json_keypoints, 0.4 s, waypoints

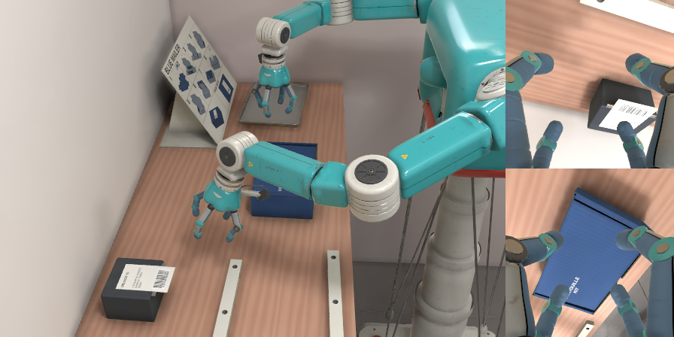R 509 -123 1100, 0 0 -100, -93 36 0, 63, tips 0 -39 123, 39 0 123, 0 38 123, -38 0 123. L 624 302 1041, 32 -3 -95, -80 53 -29, 83, tips 0 48 123, 48 0 123, 0 -48 124, -49 0 123. Base. Camera 411 1330 1928, 9 -81 -58, -100 -8 -4
{"right": {"points": [508.7, -123.1, 1220.3, 548.2, -138.2, 1100.5, 470.3, -108.2, 1100.1], "thumb": [0.0, -38.5, 123.1], "index": [38.7, 0.0, 123.4], "middle": [0.0, 38.3, 122.9], "ring": [-38.1, 0.0, 122.9]}, "left": {"points": [585.0, 305.5, 1154.5, 582.3, 329.3, 1026.1, 665.0, 274.8, 1055.8], "thumb": [0.0, 48.3, 123.2], "index": [48.3, 0.0, 123.2], "middle": [0.0, -48.4, 123.6], "ring": [-49.0, 0.0, 123.4]}, "base": [0.0, 0.0, 0.000]}

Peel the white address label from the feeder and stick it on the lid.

{"right": {"points": [508.7, -123.3, 1219.6, 548.3, -138.4, 1099.7, 470.1, -108.3, 1099.4], "index": [38.3, 0.0, 122.8], "middle": [0.0, 38.7, 123.0], "ring": [-38.4, 0.0, 123.0]}, "left": {"points": [640.7, 400.2, 1154.3, 648.6, 421.5, 1025.6, 732.0, 373.8, 1064.6], "thumb": [0.0, 48.6, 123.2], "index": [48.7, 0.0, 123.2], "middle": [0.0, -49.2, 123.6], "ring": [-49.5, 0.0, 123.2]}}
